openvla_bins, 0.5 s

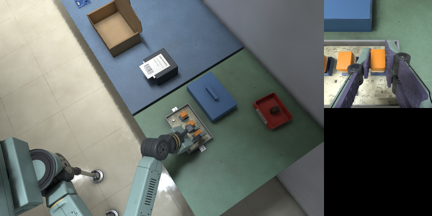R 140 98 946, 66 -13 74, 53 78 -34, 20. Base. Camera 992, -8 -36 -93

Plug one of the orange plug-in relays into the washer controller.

130 130 132 128 128 128 26 128 128 128
